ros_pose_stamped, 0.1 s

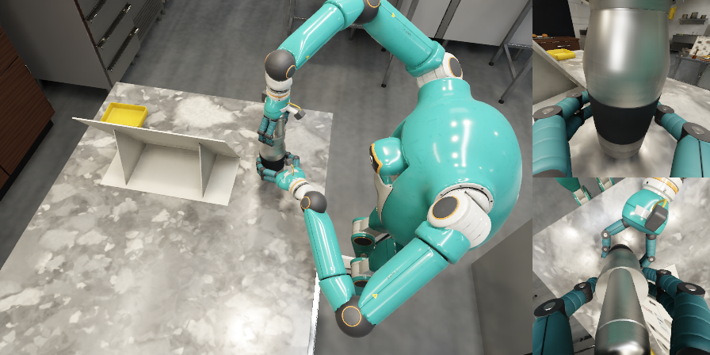R 476 -3 1120, 0 1 -100, 42 91 1, 59, tips 0 -39 145, 12 36 146, -12 39 147. L 480 -1 994, 59 -76 -26, -79 -61 0, 71, tips 0 46 145, 12 -42 147, -12 -41 146. Base. Camera 409 697 1912, 7 -56 -82, -99 -16 2
right_pose: {position: {x: 0.4761, y: -0.0028, z: 1.1196}, orientation: {x: 0.214, y: 0.977, z: 0.005, w: 0.001}}
right_gripper: {position: 0.0587}
right_thumb: {thumb_x: 0.0000, thumb_y: -0.0385, thumb_z: 0.1449}
right_index: {index_x: 0.0115, index_y: 0.0357, index_z: 0.1464}
right_middle: {middle_x: -0.0115, middle_y: 0.0389, middle_z: 0.1465}
left_pose: {position: {x: 0.4799, y: -0.0008, z: 0.9942}, orientation: {x: 0.713, y: -0.349, z: 0.547, w: 0.267}}
left_gripper: {position: 0.0710}
left_thumb: {thumb_x: 0.0000, thumb_y: 0.0464, thumb_z: 0.1448}
left_index: {index_x: 0.0115, index_y: -0.0418, index_z: 0.1468}
left_middle: {middle_x: -0.0115, middle_y: -0.0415, middle_z: 0.1463}
base: {forward: 0.0000, left: 0.0000, turn_left: 0.000}

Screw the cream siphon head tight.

right_pose: {position: {x: 0.4771, y: -0.0025, z: 1.1211}, orientation: {x: 0.210, y: 0.978, z: 0.005, w: 0.001}}
right_gripper: {position: 0.0583}
right_thumb: {thumb_x: 0.0000, thumb_y: -0.0401, thumb_z: 0.1450}
right_index: {index_x: 0.0115, index_y: 0.0372, index_z: 0.1464}
right_middle: {middle_x: -0.0115, middle_y: 0.0404, middle_z: 0.1465}
left_pose: {position: {x: 0.4795, y: -0.0011, z: 0.9943}, orientation: {x: 0.711, y: -0.350, z: 0.548, w: 0.266}}
left_gripper: {position: 0.0561}
left_thumb: {thumb_x: 0.0000, thumb_y: 0.0089, thumb_z: 0.1369}
left_index: {index_x: 0.0115, index_y: -0.0111, index_z: 0.1405}
left_middle: {middle_x: -0.0115, middle_y: -0.0098, middle_z: 0.1402}
base: {forward: -0.0002, left: 0.0001, turn_left: 0.000}
